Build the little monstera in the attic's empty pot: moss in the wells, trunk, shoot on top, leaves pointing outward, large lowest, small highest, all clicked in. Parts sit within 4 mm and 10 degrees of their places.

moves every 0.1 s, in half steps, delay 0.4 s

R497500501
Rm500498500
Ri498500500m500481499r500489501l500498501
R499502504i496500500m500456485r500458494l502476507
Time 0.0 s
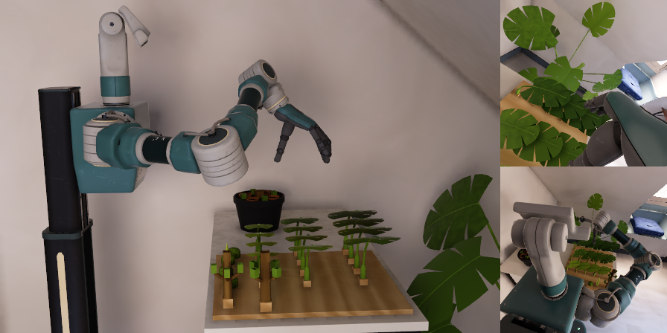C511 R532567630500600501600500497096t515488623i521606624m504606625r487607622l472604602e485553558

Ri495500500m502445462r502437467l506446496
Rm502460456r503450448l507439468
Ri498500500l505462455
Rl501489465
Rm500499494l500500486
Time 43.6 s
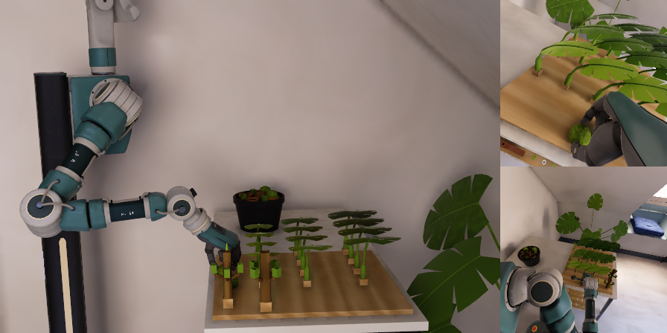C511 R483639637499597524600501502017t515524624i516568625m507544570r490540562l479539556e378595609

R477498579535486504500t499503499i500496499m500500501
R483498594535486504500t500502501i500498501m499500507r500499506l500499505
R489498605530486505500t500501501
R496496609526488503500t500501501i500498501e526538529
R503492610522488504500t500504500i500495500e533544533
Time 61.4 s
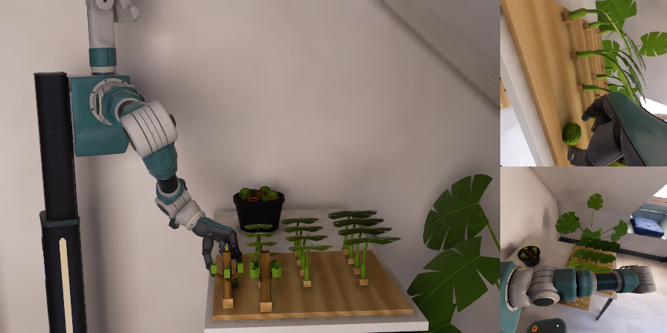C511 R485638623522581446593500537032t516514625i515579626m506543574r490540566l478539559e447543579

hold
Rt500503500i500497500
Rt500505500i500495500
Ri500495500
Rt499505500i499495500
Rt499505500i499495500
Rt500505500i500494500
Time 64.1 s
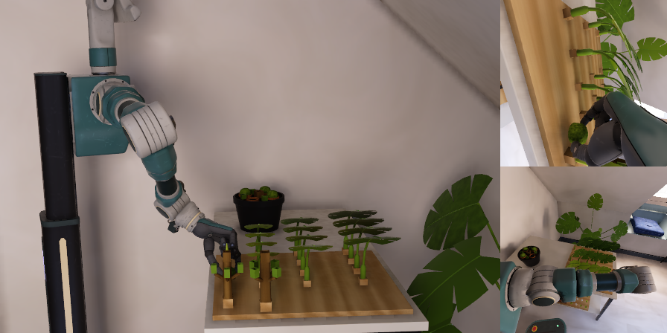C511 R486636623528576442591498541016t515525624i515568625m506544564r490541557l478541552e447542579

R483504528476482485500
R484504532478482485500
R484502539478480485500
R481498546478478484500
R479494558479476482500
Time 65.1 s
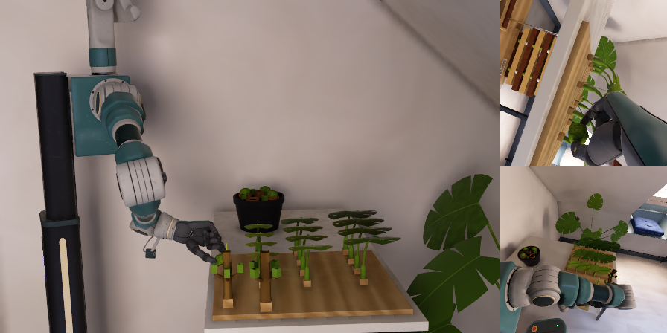C511 R479633640565537433572499569016t515525624i515568625m506545563r490543556l478542551e440571584

R498486610502482501500
R504486612504484506500
R508484612505486508500
R513480609509486512500e520550569
R518478609510486514500e527542572
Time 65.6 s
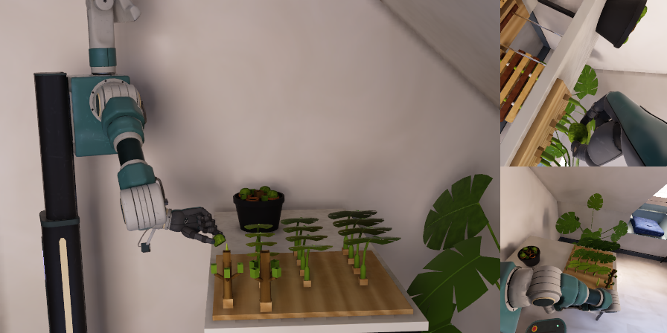C511 R476629668580528447556499583016t515525624i515568625m506545563r490543556l478542551e439588595

R523474606508484518500e533534572
R525470605510484521500t499507499e535526573
R531468601511480523500e544516567
R535466598510476525500e550504561
R537468590509474527500e557492553
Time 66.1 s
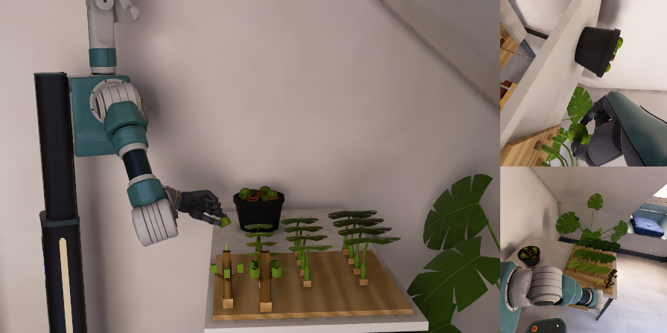C511 R479624697582539459545499589016t515525624i515568625m506545563r490543556l478542551e442603612

R539470585509472527500
R541476575507472526500
R541482568506472525500t501507498
R537488561504474523500
R531492554503476522500
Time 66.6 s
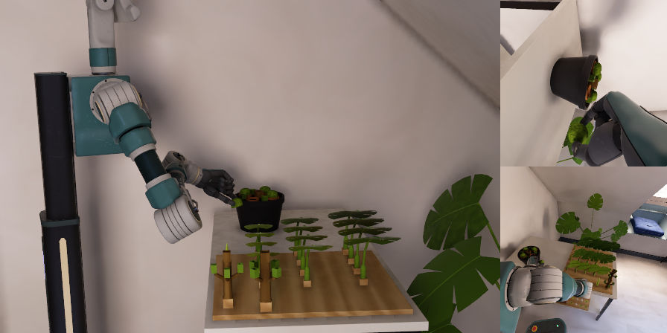C511 R488616723578559478527500596016t514525624i515568625m506545563r490543556l478542551e454606630

R525500548501476520500
R522504544500478517500
R515508540500482513500
R507508532500486511500
R502506518502490507500
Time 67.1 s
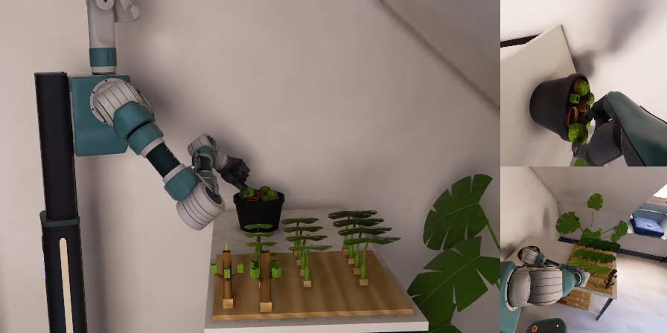C511 R497612740566575497504500600016t514525624i515568625m506545563r490543556l478542551e468600639

R500502506501496503500
Rt502506499
hold
R498504499
R496510499t500508499i501492498
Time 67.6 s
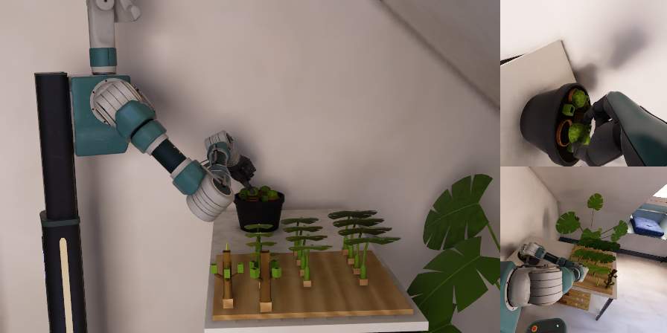C511 R500613748559581506491499600016t514525624i515568625m506545563r490543556l478542551e474596643

R494516500
R496518501
R497514501
R497512501
R496510501
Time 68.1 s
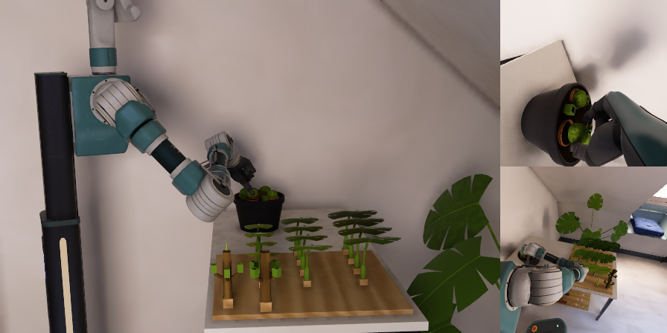C511 R500614748559581506491499600016t515525624i515567625m506545563r490543556l478542551e473596643

R497510501
R498510499
hold
hold
hold
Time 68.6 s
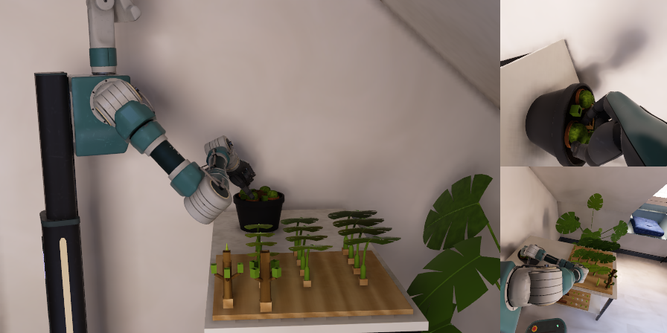C511 R500617748559581506491499600016t515525624i515567625m506545563r490543556l478542551e472597642

Rt501504499i501496499
Rt501500500i500499500
Rt500499500i500501500
Rt500498500i500502500
Rt500498500i500502500
Rt500497500i500502500
Rt500493500i500507500m500499504r500499504l501498502
Rt501495500i501508500m500498507l500499502
Ri501505500m500498507r500498507l501498505
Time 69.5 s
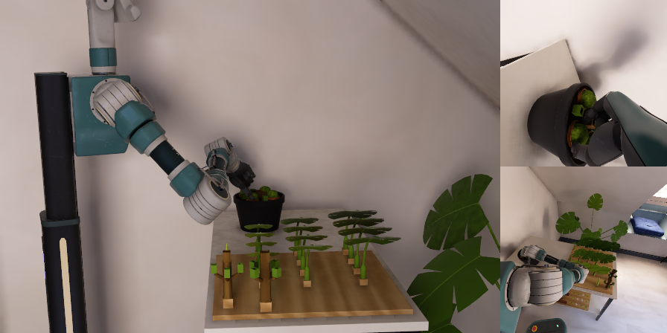C511 R500618748559581506491499600020t514523624i515570625m506545563r490543556l478542551e472597642

Ri500501500m500500506l500500504
R497500501t502497500m500500505r500501503l500499503
Rr500500502l500500502
R497500501m500500502r500500502
Rl501500502
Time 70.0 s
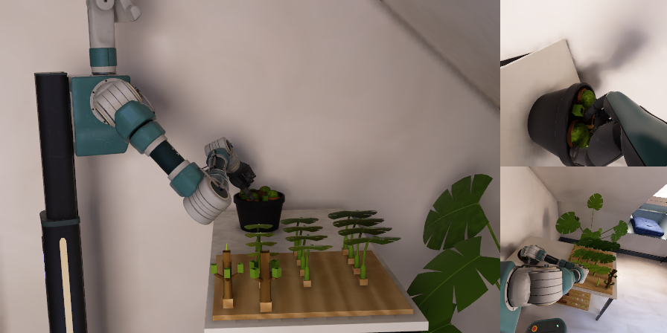C511 R500618748559581506491499600026t514519624i515577625m506543570r490541562l478540555e472597642

R498490499
R498470499t501497500r500499501
R498454499t500499500
R498448499500502500500t499501500
R502448488499508502500t499505500i500496500
R507458470500518506500
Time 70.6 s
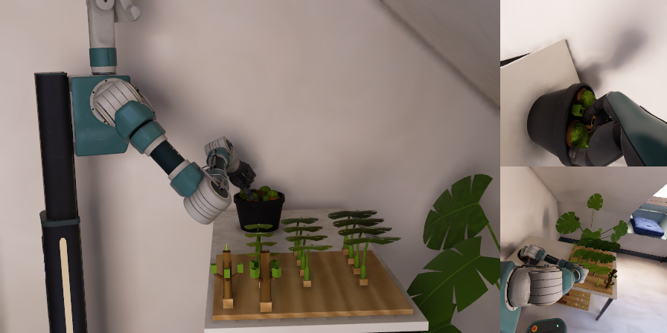C511 R500617748559581506491499600028t516517624i515577625m506543574r490541565l479539559e473596642

R511470453498528510500t500505500i500495500
R513480441500534513500
R516486438500536513500t500501500i500499500
R517490436502538513500t500502500i500498500
R516492438502538511500t501506499i501493499m500500498r500500498l500500499
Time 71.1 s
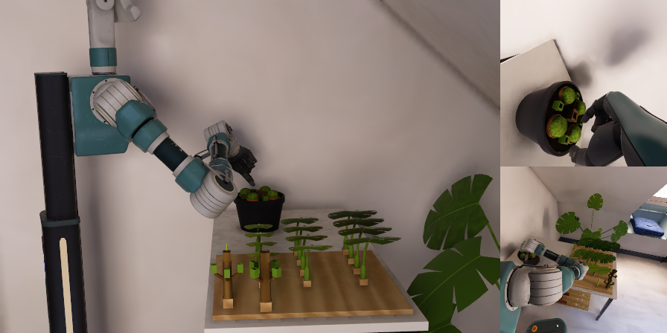C511 R501605745557582502497499600024t515519624i515574625m506543574r490540566l479539559e476593643

R514494437502538511500t500501500i500498500m500501500r500501500l500500501
R514494437504536512500t500498500i500502500m500500501r500500501
R515494435504536512500r500500501
R515496435505538510500
R515496435505538510500
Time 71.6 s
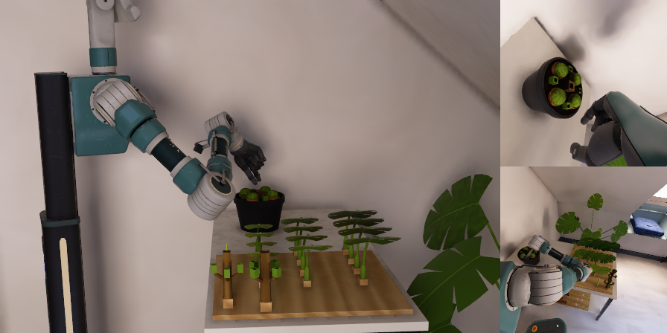C511 R505601728545588487529499596018t515524624i515570625m506543574r490540566l479539559e474593637

R515498435507536511500
R515498435507536509500
R514500437508536507500e486492463
R515500435508538507500
R513500435510538508500
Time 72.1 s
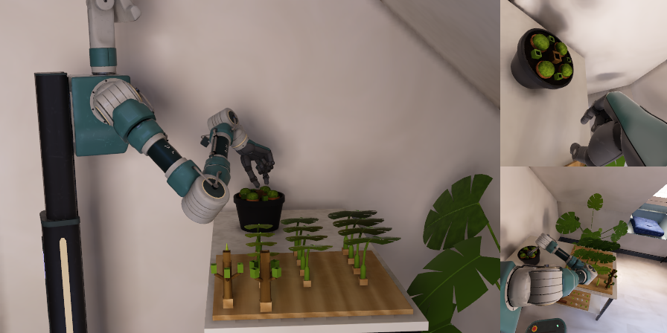C511 R509600711530593479559500581021t515522624i515572625m506543574r490540566l479539560e471593629

R511500434510536508500
R511498434508536507500
R511498434509536505500
R511500436511538504500
R508502433511538504500
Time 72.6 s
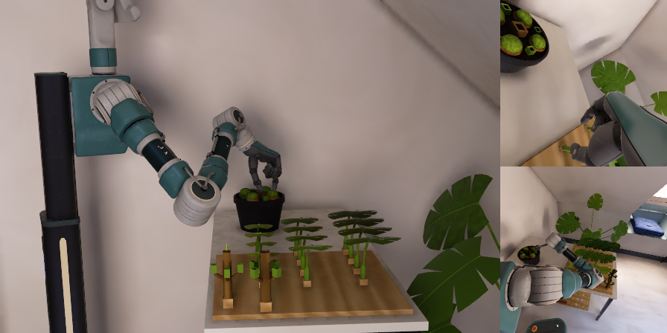C511 R513599692513597480584499554021t515522624i515572625m506543574r490540566l479539560e465591617

R507500434511536504500
R505500434512536502500
R505500434513538500500
R503500433511538500500
R501502434511536500500
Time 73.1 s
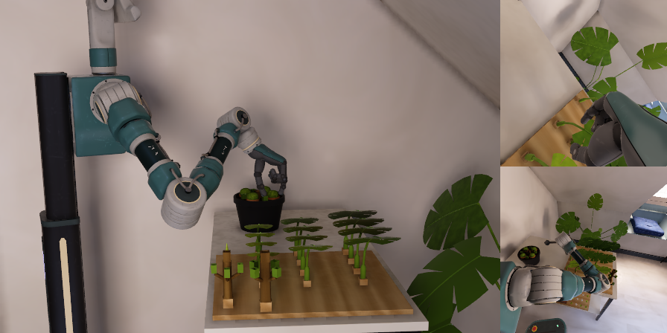C511 R516599676503599487596500527021t515522624i515572625m506543574r490540566l479539560e459591609

R499502434511536500500
R497502433511536498500
R496502435511536498500
R495502437512536496500
R494502436510538495500
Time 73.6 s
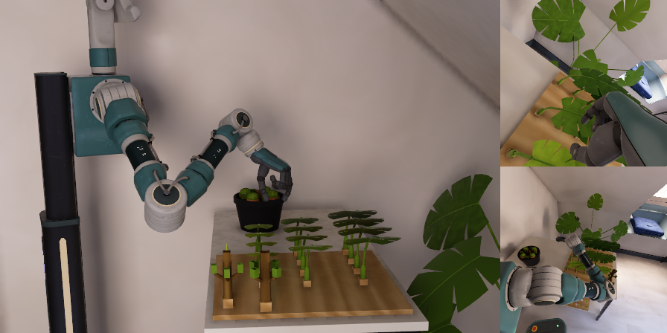C511 R517599657500600499600500491021t515522624i515572625m506543574r490540566l479539560e447590600

R492502435510538495500
R492502435511536493500
R489504436511536493500
R487504438509536493500
R487504438510538491500
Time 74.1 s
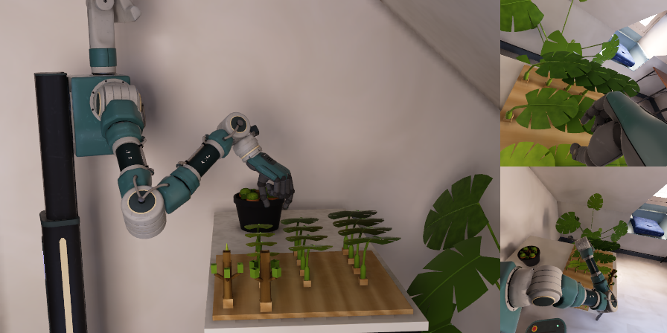C511 R517599641503599509592500462021t515522624i515572625m506543574r490540566l479539560e438593598

R487504438508538490500
R487504438508536490500
R486504439508536490500
R483506441508536490500
R483506441506536489500
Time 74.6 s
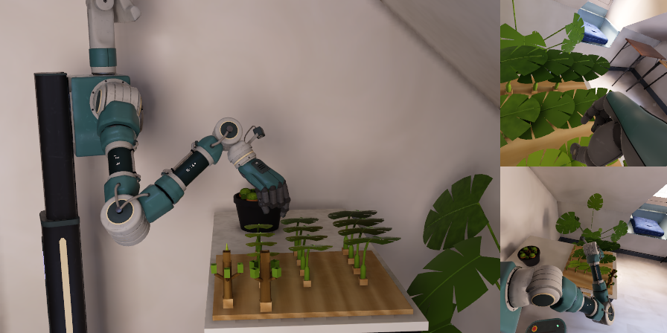C511 R515600624514597517575501434021t515522624i515572625m506543574r490540566l479539560e426598601

R483506441505536487500e473512516
R483504441505538487500e475512516
R483504441505538487500e480512518
R483504441503536486500
R484506445502534488500
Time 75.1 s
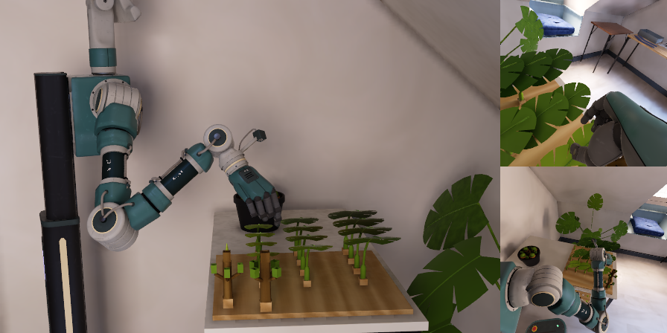C511 R511601608529594518550501413021t515522624i515572625m506543574r490540566l479539560e418603606

R484506450502532490500
R487504459500526489500
R490504469499520491500
R494502481499514496500
R496502492
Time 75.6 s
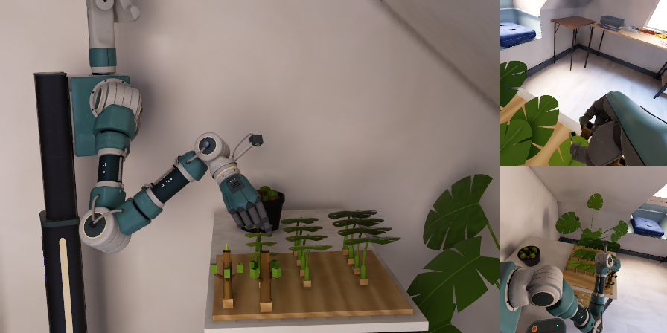C511 R508601592544589510519501402021t515522624i515572625m506543574r490540566l479539560e413607611

hold
hold
R499500502
hold
hold
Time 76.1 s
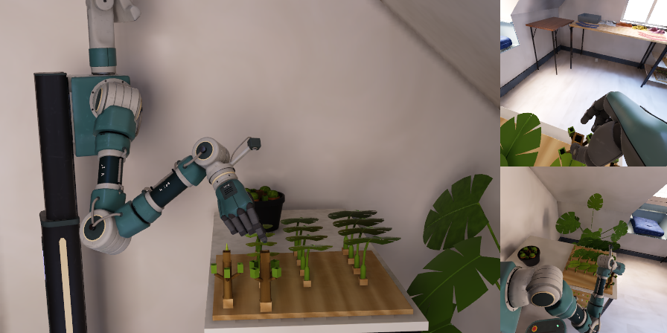C511 R506602584550586503503501400021t515522624i515572625m506543574r490540566l479539560e412609614

R501498503
R503498503
hold
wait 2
R497514501
R499528502499502497500
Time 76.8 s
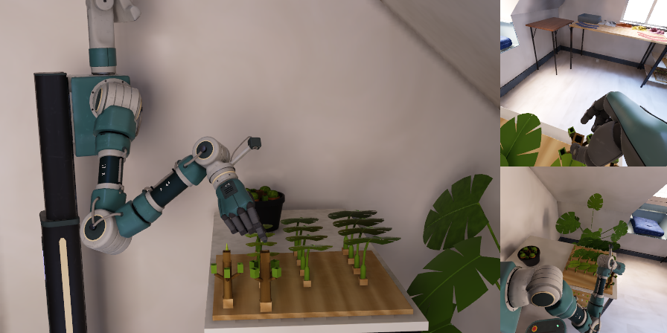C511 R506602584550587502503501400021t515522624i515572625m506543574r490540566l479539560e413608614

R499538502e479506511
R500536500
R498532499498502499500
R498526499
R499514502
R499506502
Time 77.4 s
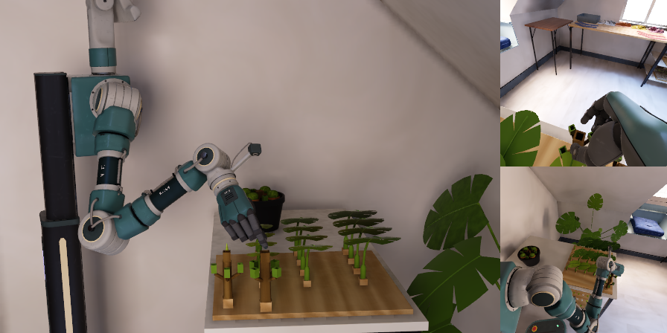C511 R507606584551586502503500400021t515522624i515572625m506543574r490540566l479539560e410609615

hold
Rt500502500i500499500
Rt500505500i500496500
hold
Rt500504500i500496500
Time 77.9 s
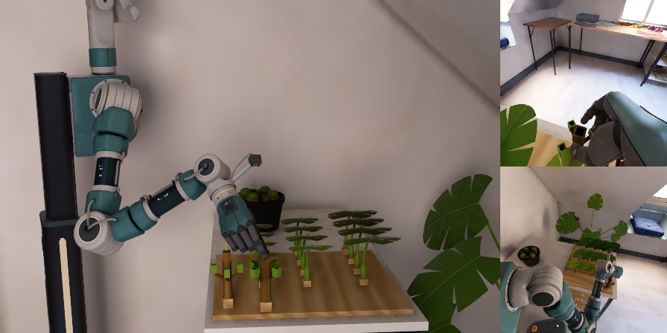C511 R507611583551586500502500400021t515522624i515572625m506543574r490540566l479539560e408610617

Rt500503500i500496500
Rt500503500
Rt500503500i500496500
Rt500503500i500496500
Rt500503500i500496500
Rt500499500i499500500
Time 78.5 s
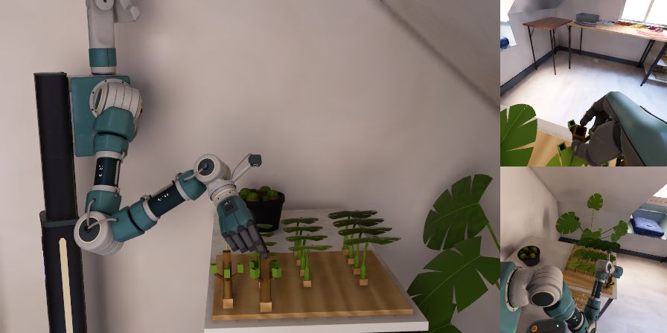C511 R507611583551586501502500400013t515528624i516567625m506543574r490540566l479539560e408610617

Rt500503499i500496499m500500499r500500499l500500499
Rt500508498i501492498m500500497r500500497l501500497
R499500502
R499488502t500509498i501492498m500500497r500500497l501500497
R499476502m500500497r500500497l501500498
R499470502t501508498m500500497l500500498
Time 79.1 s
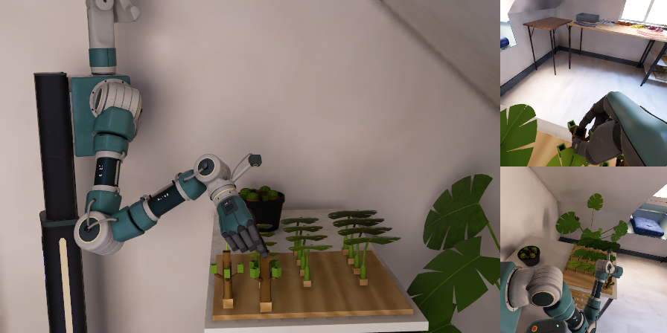C511 R507611583551586501502500400008t515530624i515563625m506543574r490540566l478539559e408610617

R500470500m500500497r500500497l500500498
R499470497498498499500
R499468496499496497500m500500497r500501497l500501498e504490484
R498464493500490494500e499488480
R500458487501486492500m500500497r500501498l500501498e496488482
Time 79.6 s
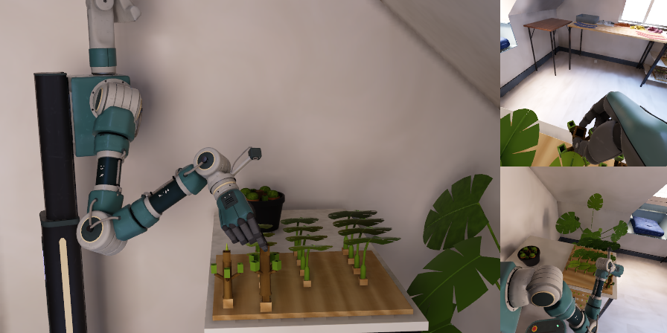C511 R507607583551586500502500400007t515531624i515562625m506544569r490540561l479540555e410610616

R500452483502480488500e494488483
R501446479501474485500e490486479
R499444480502470484500m500501498r500501499l500501499
R499444485504466482500
R499446496505464485500
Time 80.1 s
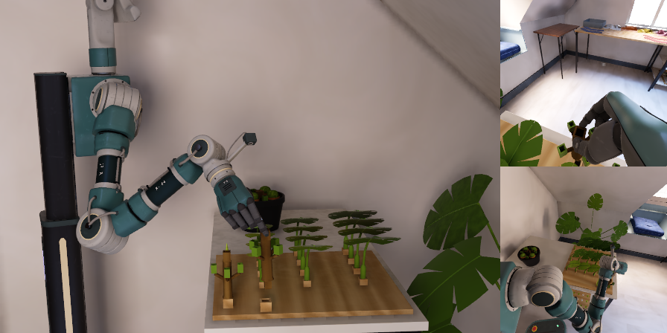C511 R507597581555584505510499400007t515531624i515562625m507544565r490541558l478541552e411608612

R502448505505464485500r499501499
R501454520505464487500
R502462530507464488500
R501466543506464489500
R502472552505462491500
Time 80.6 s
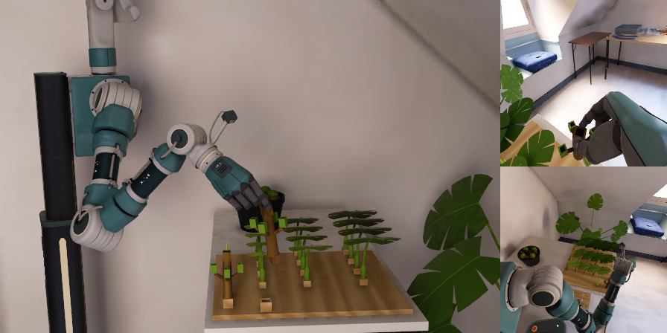C511 R507582578562575525538499407008t515531624i515562625m507545563r490542557l478542551e409604607

R505478563507462494500
R507484573507462494500
R508488582506462496500
R510494589506462496500
R512500596505462498500
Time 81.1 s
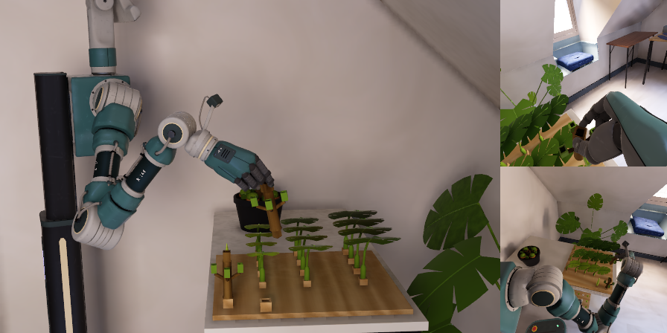C511 R508572589556567548566499425008t515531624i515562625m507545563r490542556l478542551e410602604

R513504603505462498500
R515506605503462497500
R516510608503464497500
R515510610503466499500
R513512611500470500500
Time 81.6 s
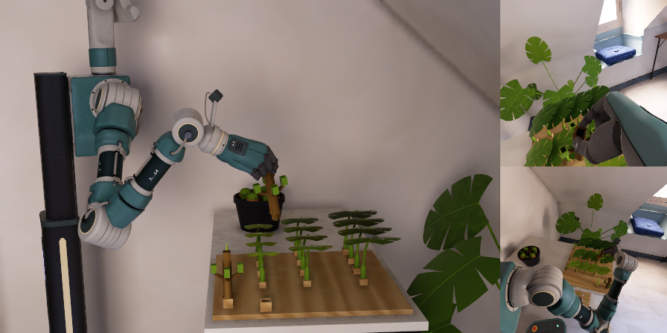C511 R510570615536563569589499454008t515531624i515562625m507545563r490542556l478542551e415602604

R513512611500472500500
R511514610500474500500
R511514610498476499500
R508512612496476499500
R506512613496478501500
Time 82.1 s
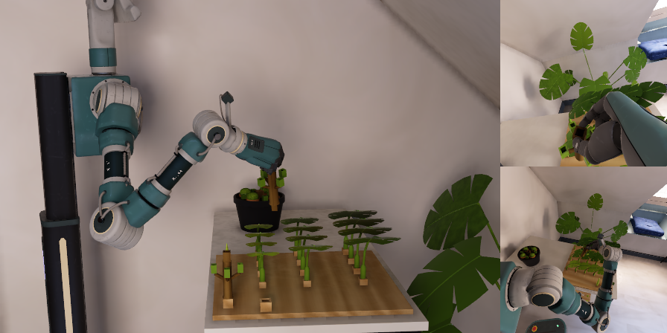C511 R513573641517562577598499480008t515531624i515562625m507545563r490542556l478542551e421602605

R504510612494482500500
R502510611494484500500
R499508613492484499500
R497508612490486498500
R495506613491488497500
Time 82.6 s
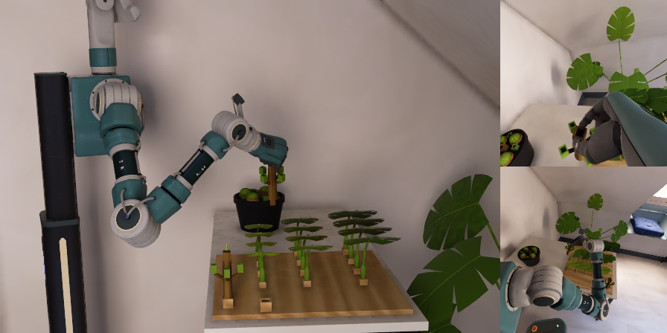C511 R515576670499564577600499502008t515531624i515562625m507545563r490542556l478542551e432601606

R494504615489488496500
R492502614486490497500
R490500614484494496500e575498585
R489498613482496496500e569496596
R486498614481496495500e567490603
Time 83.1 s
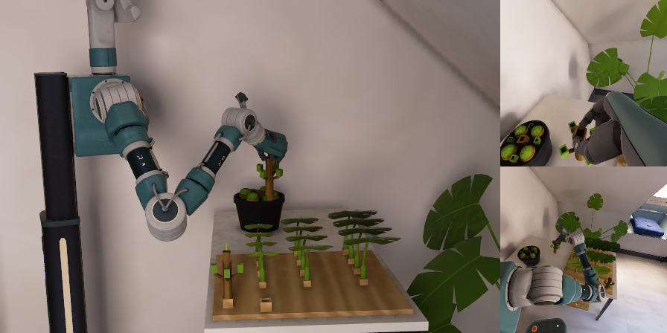C511 R514578699490570571599499515008t515531624i515562625m507545563r490542556l478542551e449600613

R484498613481494495500
R483500611482494496500
R484500609484494496500
R481504599489490496500
R481506587495488496500
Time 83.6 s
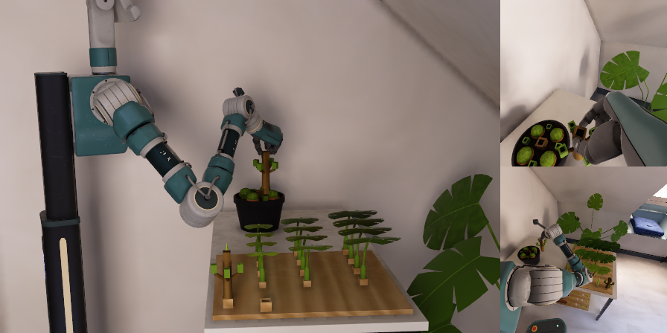C511 R512578728489581558598499521008t515531624i515562625m507545563r490542556l478542551e468598635

R484508567501488498500
R488508551502490501500
R492504527
hold
R497500501
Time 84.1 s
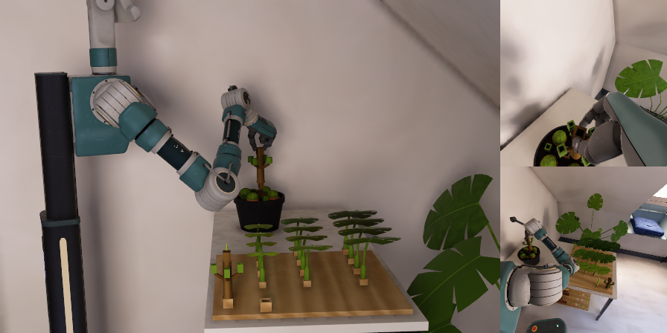C511 R508579753487586549596498529008t515531624i515562625m507545563r490542556l478542551e477594659

hold
R497504501
R499508502502502501500
R501514504501504503500
R499514504
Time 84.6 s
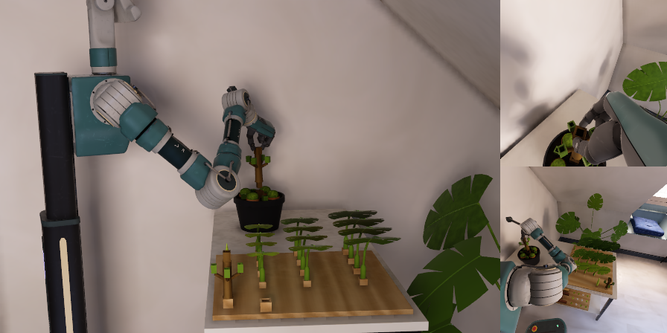C511 R507580758485586549595499533008t515531624i515562625m507545563r490542556l478542551e477593664

R497510501
R497508501
R497508501
R497508501
R498508499
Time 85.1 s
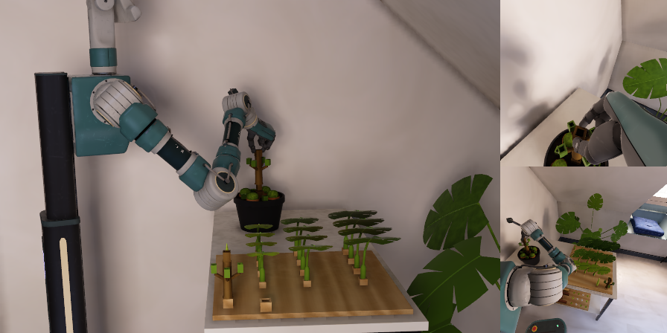C511 R507582759484585549595500531008t515531624i515562625m507545563r490542556l478542551e476595664

hold
hold
hold
hold
R496502501
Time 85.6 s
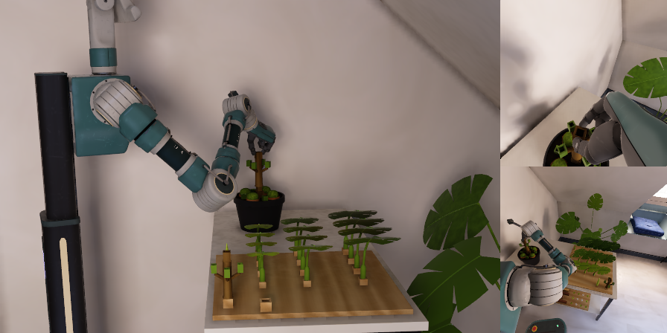C511 R507584759484585549595500531008t515531624i515562625m507545563r490542556l478542551e475595663

R494502500
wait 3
R497508501
R497516501
R498518499
R498514499
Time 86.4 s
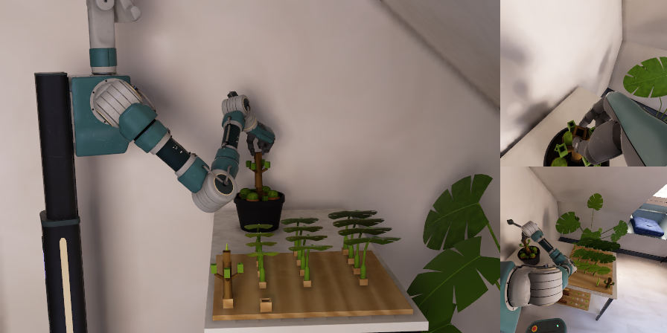C511 R507584759484585549595500531008t515531624i515562625m507545563r490542556l478542551e475596663

R497512501
R497510501
R497508501
R498510499
hold
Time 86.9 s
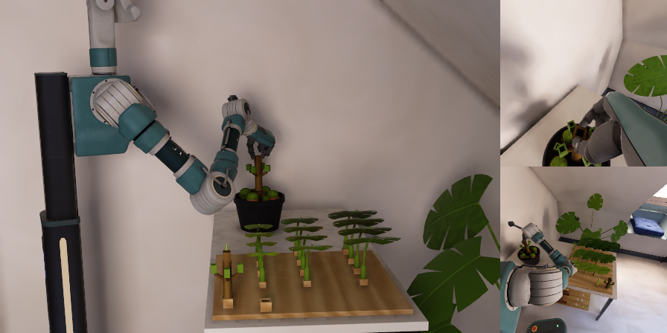C511 R507588759484586549595500531008t515531624i515562625m507545563r490542556l478542551e474597662

R496508501
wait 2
R496514501t502516495i503484494m500500501r500500501l501500501
R496520501t503527489i505473488m500500502l501499501
R496524501t504533485i507467483m500500501
R496530501t503533485i506467483r500501499
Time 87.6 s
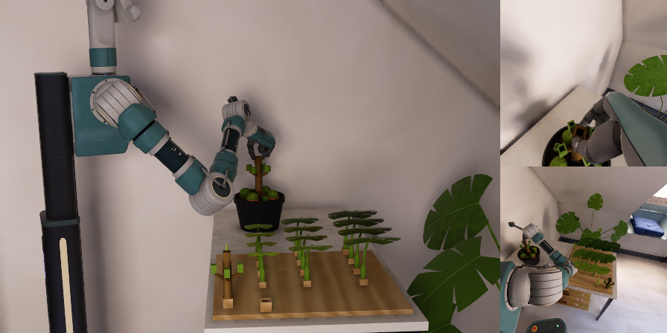C511 R507588759485585550595499531007t516531624i515562625m507545563r490542556l478542551e473597662

R496534501m500500499l500501499
R497538501
R495538502
R495534502
R495522502
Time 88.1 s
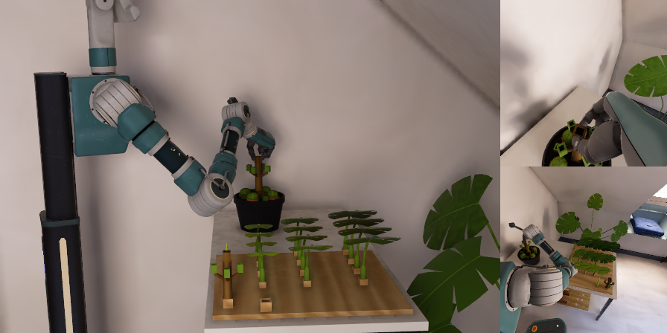C511 R507589758485585551595498531005t517533623i516562625m507545564r490543557l479541552e472598661

R495510502
R495500502
R495492502
R495492502
hold
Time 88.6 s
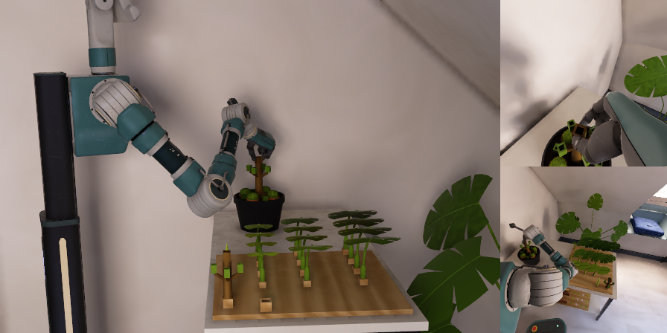C511 R507589758485585551595498531005t518533623i516562625m507545563r490543556l478542551e472598661

hold
R496498501t502517494i503482494
R496502501t500499500i500499500
Ri500501500
R496498501t500498500i500501500
R497482501t500498500i500501500e512488502
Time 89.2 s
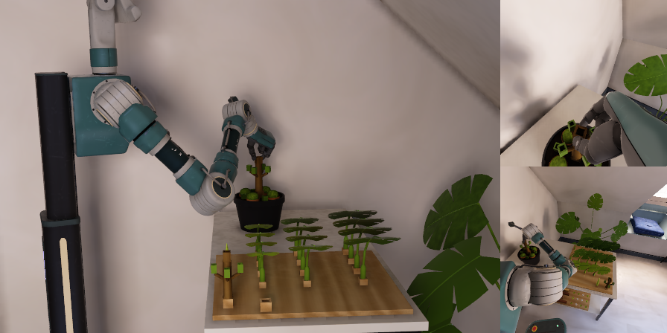C511 R507588759484586549595500531005t515533623i515562625m507544563r490543556l478542551e473598662

R497462501t500497500i500501499
R498450499t500492500i500507499m500500503r500498503l501498502
R499448491i500506500m500499504r500497504l500499503
R498460465502498501500t500495501m500500506r500498507l501498505
R499474434t500499501i500499501m500500506l500499504
